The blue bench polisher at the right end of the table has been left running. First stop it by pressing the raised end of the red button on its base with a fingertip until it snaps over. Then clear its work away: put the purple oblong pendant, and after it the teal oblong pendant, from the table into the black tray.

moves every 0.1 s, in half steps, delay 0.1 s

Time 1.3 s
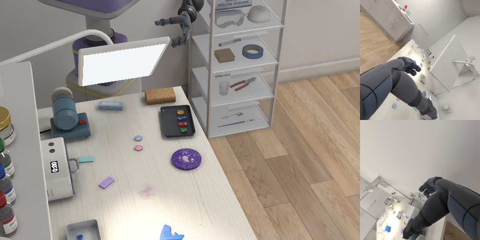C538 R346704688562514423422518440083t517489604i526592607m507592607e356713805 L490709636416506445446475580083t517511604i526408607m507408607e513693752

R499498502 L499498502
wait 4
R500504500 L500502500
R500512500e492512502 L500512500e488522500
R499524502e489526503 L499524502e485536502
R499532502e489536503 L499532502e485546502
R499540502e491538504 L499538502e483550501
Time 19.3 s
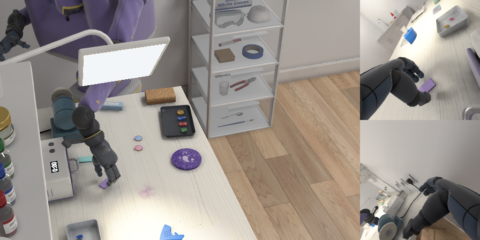C538 R346759688562514423422518440083t517489604i526592607m507592607e350763808 L444791551500600500427500568037t517486606i526434606m507434606e447732641

L500514504e487448479
L501506507e492470488
Le497490497
hold
hold
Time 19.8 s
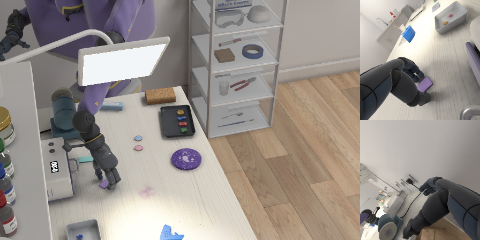C538 R346759688562514423422518440083t517489604i526592607m507592607e350764808 L444793551500600499426500568037t517486606i526434606m507434606e444721636

L501498507t500494500i500504501m500504501e504528510
L501494507e510546517
L503494508i500505500m500505500e507534514
Lt500495500i500506500m500506500e502512505
Lt500495500i500506500m500506500
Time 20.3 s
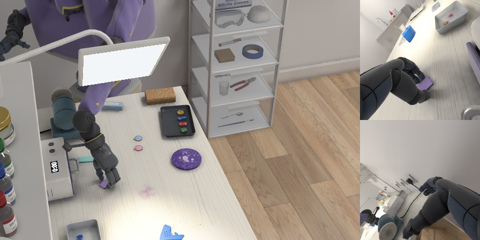C538 R346759688562514423422518440083t517489604i526592607m507592607e350764808 L444793551500600500426500568027t517481606i526438607m507438607e446727638

Lt500495500i500505500m500505500
Lt500495500i500506500m500506500
Lt500501500i500500499m500506500
Lt500498499i500502499m500501499
Lt500491498i500504498m500502499
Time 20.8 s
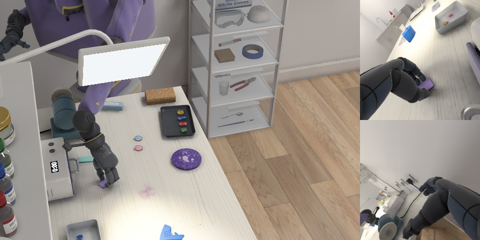C538 R346759688562514423422518440083t517489604i526592607m507592607e350763808 L444793551500600500426500568018t517478606i526444607m507444607e446728639

hold
hold
Li500504499m500502500
Lt501495499i500504499
L502494505t501495498i500504499m500501500
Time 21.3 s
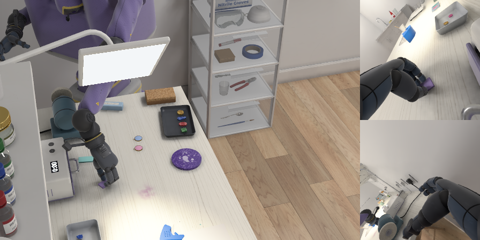C538 R346759688562514423422518440083t517489604i526592607m507592607e350763808 L444793551500600500426500568009t517472605i526447606m507447606e446728639

L502488505t501494498m500501500
L504472506496500500500t501493497i500505498
L505458509493500501500t501492498i500506498m500502499
L511458515488500502500t501491497i500507497m500503499
L514460519482500501500t501490497
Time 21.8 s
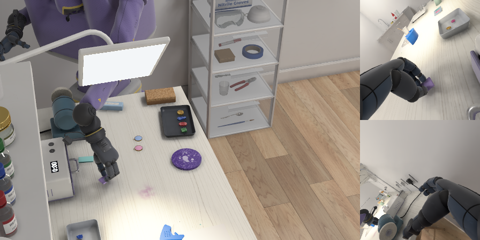C538 R346759688562514423422518440083t517489604i526592607m507592607e350764808 L444787552499600496427502568008t517471605i526447606m507447606e448736643

L514468519480500501500i500508497
L511474515482500501500t501488496i500508496m500504498e524536527
L508484512488498502500i500509496e518520514
Lt501486495i500510496
hold
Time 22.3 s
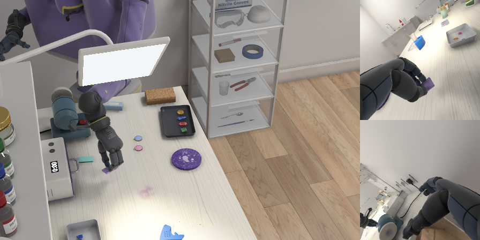C538 R346759688562514423422518440083t517489604i526592607m507592607e350763808 L447781556498598483426510567008t517471605i526448606m507448606e454749651

hold
L514494525493496501500
L529492551486488503500
L546494577480482502500
L555492592475478503500
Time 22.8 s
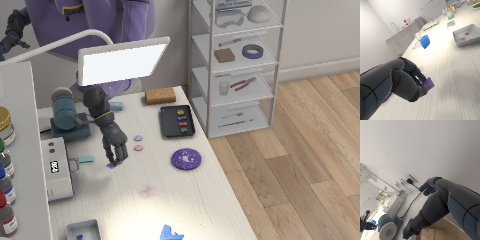C538 R346759688562514423422518440083t517489604i526592607m507592607e350763808 L452779565498596474421515560008t517471605i526448606m507448606e459758661

L560494602474476505500
L560494602477474504500e552546595
L558494602481474503500e560532585
L559496600488474504500e547524580
L556498601498476504500e529518577
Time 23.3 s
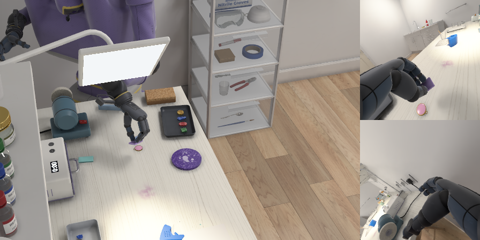C538 R346759688562514423422518440083t517489604i526592607m507592607e350764808 L467778591501590456410520538008t517471605i526448606m507448606e473770686

L556500601507476505500e529510566
L557502599513474505500e540502551
L557504597522474505500e535500542
L555506594527476507500e520500536
L550510590531478508500e510500532
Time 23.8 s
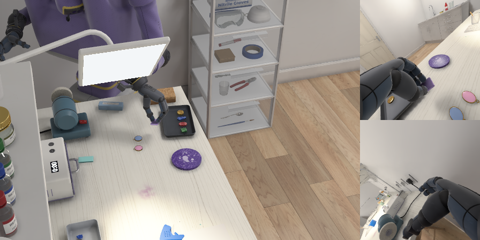C538 R346759688562514423422518440083t517489604i526592607m507592607e350764807 L481779615505594467403513521008t517471605i526448606m507448606e480771699

L548516584534480507500e508498527
L544522577534482507500e493502527
L534528559527484507500e481504525
L522532541521490506500e480504518
L512532522514494503500
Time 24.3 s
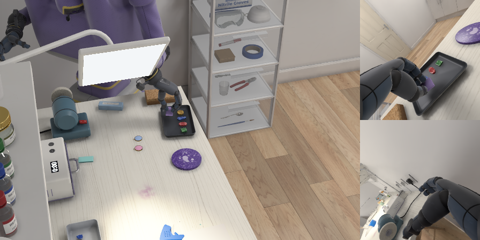C538 R346759688562514423422518440083t517489604i526592607m507592607e350764807 L493786635502600495400502506008t517471605i526448606m507448606e479771709

L505528509507498503500
L502522501506500502500
L502516501
hold
L499504502
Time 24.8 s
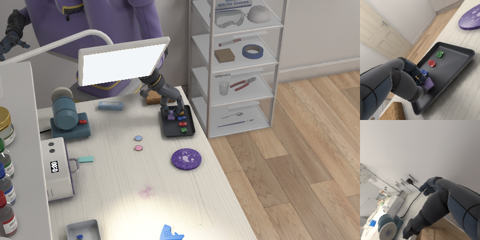C538 R346759688562514423422518440083t517489604i526592607m507592607e350764807 L494791636500600500400500505008t517471605i526448606m507448606e478772709

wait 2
L499496502t501488496i500507497m500503499
L499490502t501496498i500501499m500498500
L500490500t500506500i500494500m500493500
L502490501t500509501i500492501m500492501
L501490503t499510501i500493501m500493501
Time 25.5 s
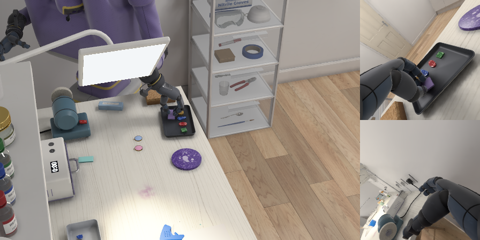C538 R346759688562514423422518440083t517489604i526592607m507592607e350764807 L493790636500600500400500505009t517471604i526446606m507446606e478772709

L499486502
L497472501496500498500
L496458500491502496500t500501500
L485452494483510493500
L475454483478518491500
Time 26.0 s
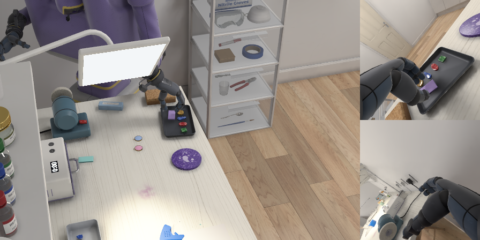C538 R346759688562514423422518440083t517489604i526592607m507592607e350764807 L493785636502600497400502506026t516480605i526439607m507439607e475772708

L468462478476524490500
L462472476476526490500
L461478473478528491500
L459482473478528491500
L459484473478528491500
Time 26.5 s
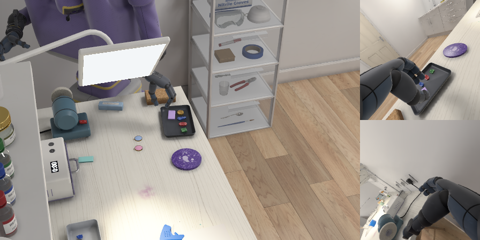C538 R346759688562514423422518440083t517489604i526592607m507592607e350764807 L483775629507596473405515528026t516481605i526439607m507439607e477772712

L458484470480530490500e535492504
L456484469482532491500e552488489
R501498503 L456486469484532491500e543490485
L455488468488534493500
L452488465492536493500e507500483
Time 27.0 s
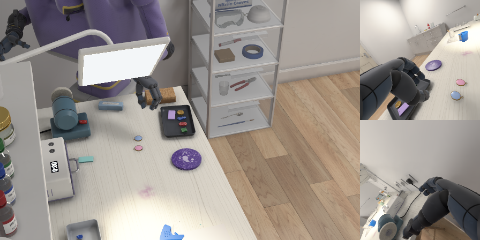C538 R346759688562514423422518440083t517489604i526592607m507592607e350764808 L472772621505590457417527548026t516481605i526439607m507439607e485770711

L451488462497536492500
L449488462499536493500
L451488462503536493500
L451492462507536492500
L451492462511534494500
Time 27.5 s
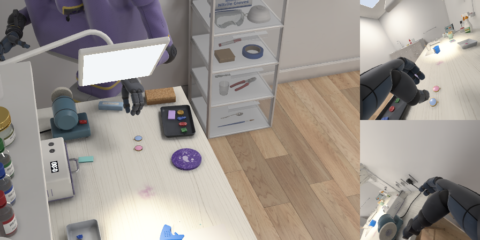C538 R346759688562514423422518440083t517489604i526592607m507592607e350764808 L456769610496590456442534574026t516481605i526439607m507439607e487769700

L451494462514534493500e503488434
L444498458514534493500e495486429
L435504452514532493500e480488427
L424514447513528495500e464488429
L420522443510524496500
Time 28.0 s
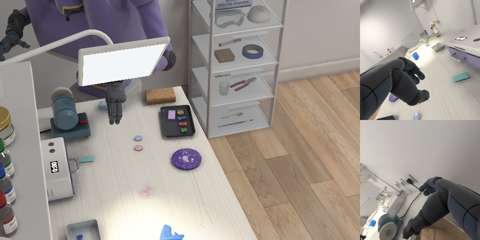C538 R346759688562514423422518440083t517489604i526592607m507592607e350764808 L442770600492594468467528590026t516481605i526439607m507439607e485767686

L424528447506514496500
L432530455503508499500
L445526465
L460520475
L479510489
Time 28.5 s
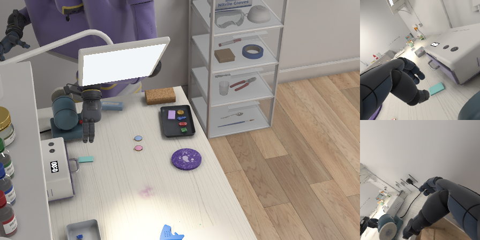C538 R346759688562514423422518440083t517489604i526592607m507592607e350763808 L423778586492596474479524595026t516481605i526439607m507439607e470764672

hold
hold
L502498501
hold
Lt500506500i500494500m500494500
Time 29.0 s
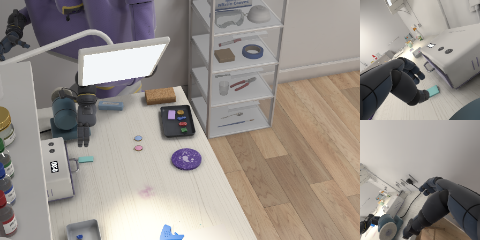C538 R346759688562514423422518440083t517489604i526592607m507592607e350763808 L421780585492596474479524595026t516481605i526439607m507439607e469764672

L503504497507496499500t500507500i500493500m500493500
L504512491515492495500
L505522483524488495500
L506530479529486492500
L505532483526488494500
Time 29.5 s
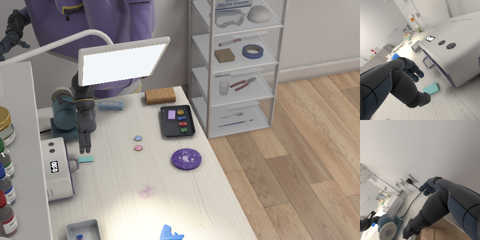C538 R346759688562514423422518440083t517489604i526592607m507592607e350763808 L422785581497599489472510595039t516487605i526432607m507432607e463761666

L505528489521492496500
L505528493512494496500
L502528496505498498500
L500522500
L501516503
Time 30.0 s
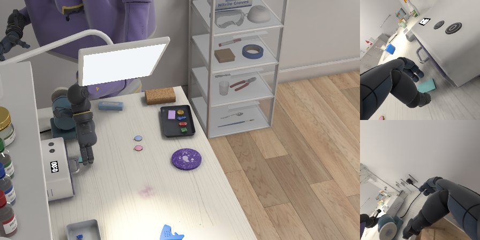C538 R346759688562514423422518440083t517489604i526592607m507592607e350763808 L423793579501600500467500595040t516487605i526432607m507432607e459759663

hold
hold
hold
L500500504t500494500i500505500m500505500
L500496504
hold
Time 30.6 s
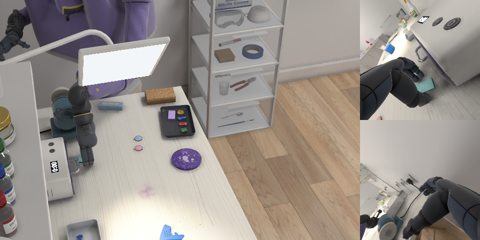C538 R346759688562514423422518440083t517489604i526592607m507592607e350763808 L423793579500600499467501595035t516485605i526434606m507434606e459759663

Lt500496500i500505500m500505500
Lt500496500i500505500m500505500
hold
L500496500t500499500i500501500m500501500
L502496501t501495499i500503499m500502500
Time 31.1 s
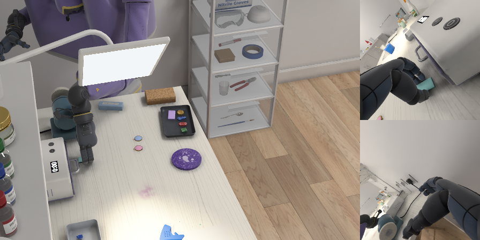C538 R346759688562514423422518440083t517489604i526592607m507592607e350763808 L423793579500600500467500595023t517479605i526441606m507441606e459759663

L506496502i500504499
L514496503t501494499i500505499
L516498502m500502499
L518498503m500501500
L518498503t500498500
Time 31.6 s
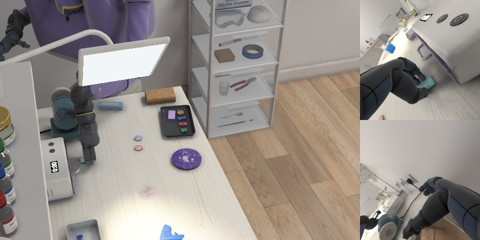C538 R346759688562514423422518440083t517489604i526592607m507592607e350763808 L426793579500600500468500595015t518475605i526444606m507444606e460760664

L516500502t499500500i500501500
L510500502
Lt499501500
Lt499502501
Li500500501
Lt500501500i500501500
L501498503t500497499i500503499m500501500
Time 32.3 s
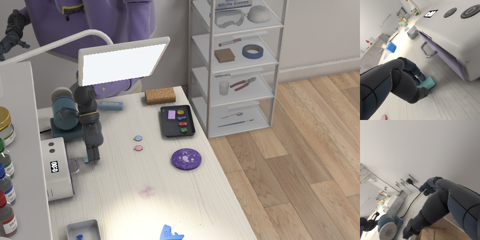C538 R346759688562514423422518440083t517489604i526592607m507592607e350763808 L429793579501600500467500595013t517474605i526445606m507445606e463760664

hold
Lt500496500
L499498502t500497500i500503499m500501500
Lt500496499i500503499
Lt500496499i500504499m500501500
Lt500495499
Li500504499m500501500
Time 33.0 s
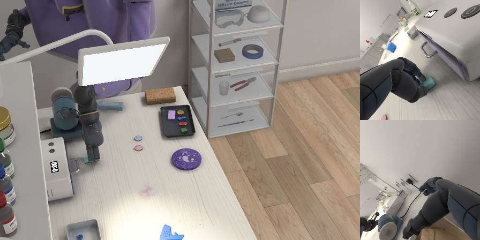C538 R346759688562514423422518440083t517489604i526592607m507592607e350763808 L428793579501600500467500595009t517472605i526447605m507447605e463760664

Lt500493498i500505498
L499498502
L499494502t501492497i500506498m500502500
L499488502t501491496m500502499
L503472503497500501500t501490496i500507497e509498495
L508458506492498503500t501489496i500508496m500503498e516500498
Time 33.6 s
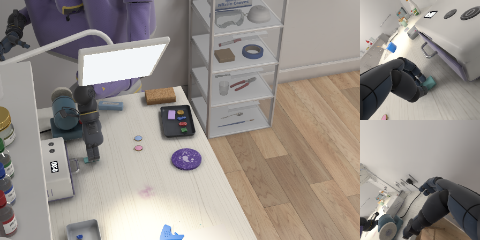C538 R346759688562514423422518440083t517489604i526592607m507592607e350763808 L428791580500600500468500595008t518471604i526447606m507447606e463760664

L515454511485498505500i500509496
L520456515481500505500
L520466515481500505500t501488496m500503499
L515476511483500504500
L508488506
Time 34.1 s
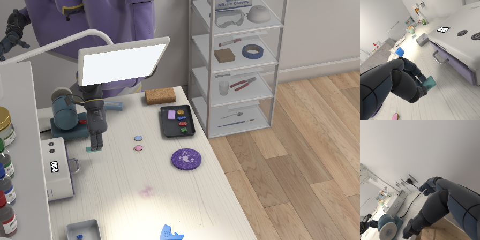C538 R346759688562514423422518440083t517489604i526592607m507592607e350763808 L432781582496599485467512594008t518471604i526447605m507447605e471763669

hold
hold
L513496512495492502500
L528494520490486504500
L544494529485478505500
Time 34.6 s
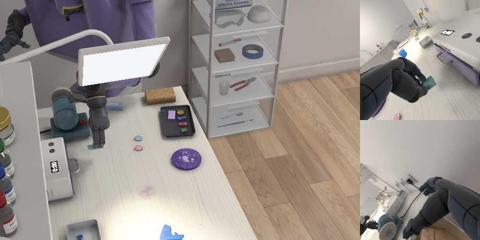C538 R346759688562514423422518440083t517489604i526592607m507592607e350763808 L433780583495598482465516592008t518471604i526447605m507447605e472763671

L555494534482474506500
L558494539480472507500
L559494540478470506500
L559494540480468507500
L562494538484468508500e518510551
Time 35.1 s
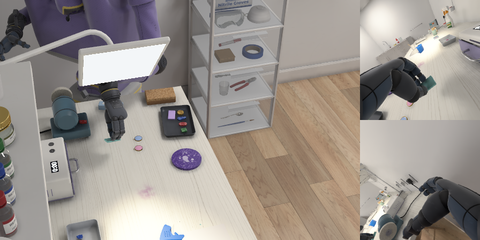C538 R346759688562514423422518440083t517489604i526592607m507592607e350764808 L449779592496593463441528576008t518471604i526447605m507447605e478769688

L564496539488468508500e516506545
L565498542493466506500e507506542
L564500544500464506500e499506534
L565500542506466507500
L564500539512468507500
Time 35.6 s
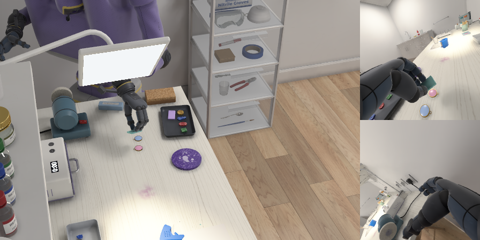C538 R346759688562514423422518440083t517489604i526592607m507592607e350763808 L464778601501590456421528555008t518471604i526447605m507447605e481770697

L559502535517468507500
L555504534520470508500
L552504532522474509500
L550504531525474508500
L549508529525474508500e504496480
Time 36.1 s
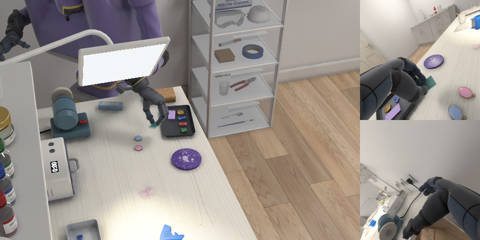C538 R346759688562514423422518440083t517489604i526592607m507592607e350764808 L481780611505596471407515533008t518471604i526447605m507447605e479771698

L548514526525476508500
L546520525523478507500
L535526521521482506500
L523530514517488505500
L512528507512494503500
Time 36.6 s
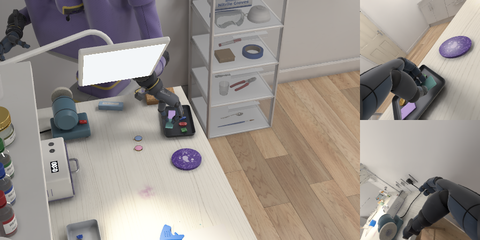C538 R346759688562514423422518440083t517489604i526592607m507592607e350763808 L493785618502600493401503515008t518471604i526447605m507447605e479770694

L505524504506498502500
L501520503504500502500
L499514502
L499506502
hold
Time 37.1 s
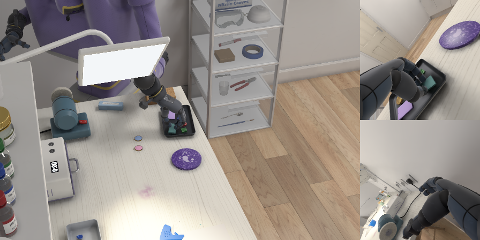C538 R346759688562514423422518440083t517489604i526592607m507592607e350763808 L495791618500600500401500512008t518471604i526447605m507447605e479770694

hold
L499498502t501490496i500507497m500502499
L499492502t500497499i500501499m500498500
L499490502t499506501i500494501m500494501
L499490502t499509501i500492501m500492501
L502488501t499510501
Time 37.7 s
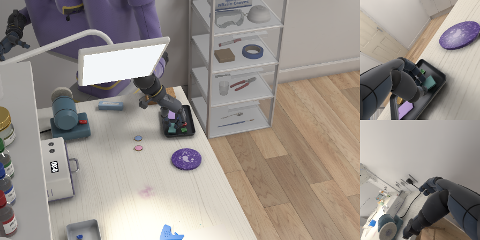C538 R346759688562514423422518440083t517489604i526592607m507592607e350763808 L495790619500600500401500512013t517473605i526444606m507444606e479770694

L502484501t500506501
L499474502e494500489
L499464502e482502486
L499472502e483500489
hold
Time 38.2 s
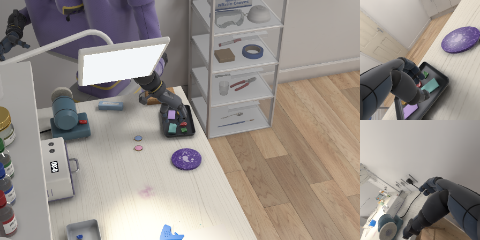C538 R346759688562514423422518440083t517489604i526592607m507592607e350764808 L495784618500600500401500512026t517481606i526439606m507439606e476770691

hold
hold
L504476502498500499500t500511499i500489500m500489500
L512452503493500497500t500523499i500477500m500477500e499498491
L529436503483500489500t500528498i500472500m500477501e507500499
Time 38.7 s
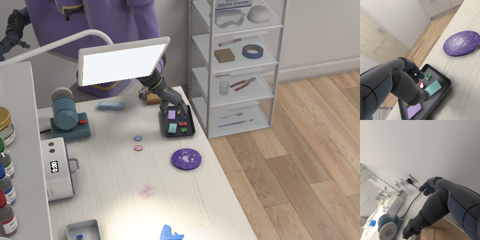C538 R346759688562514423422518440083t517489604i526592607m507592607e350763808 L495781618501600499401501512036t517486606i526434606m507434606e477770691

L541432506475500483500i500479500m500481500e515500511
L547436506471500482500m500488500e514502519
L549444507471500482500e515500526
L549450507471500482500t500502500
L550452505472500480500
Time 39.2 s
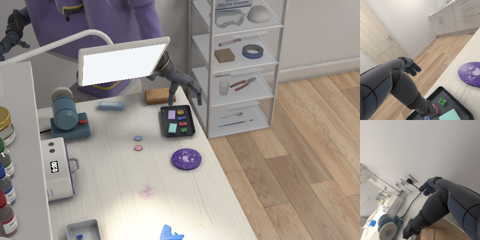C538 R346759688562514423422518440083t517489604i526592607m507592607e350763808 L508763619517595472403520509083t517511604i526409607m507409607e481770696

L545458506473498482500
L539462505476498484500
L530470506481500488500
L524478505487500490500
L512486503
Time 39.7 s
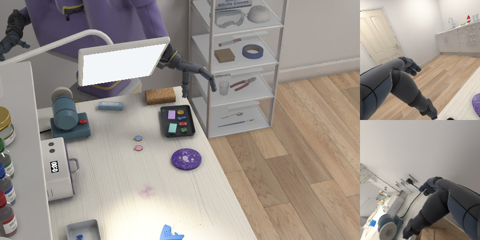C538 R346759688562514423422518440083t517489604i526592607m507592607e350763808 L517755619528585456406533504083t517511604i526409607m507409607e485770702

hold
hold
hold
hold
hold
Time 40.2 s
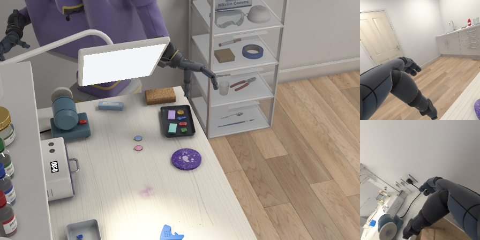C538 R346759688562514423422518440083t517489604i526592607m507592607e350763808 L518754619529584454406534503083t517511604i526409607m507409607e485770702

hold
hold
L501498503
hold
hold
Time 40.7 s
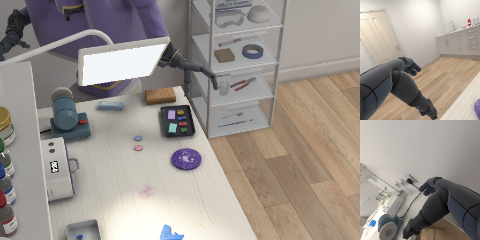C538 R346759688562514423422518440083t517489604i526592607m507592607e350763808 L518754619529584454406534503083t517511604i526409607m507409607e485770702

done
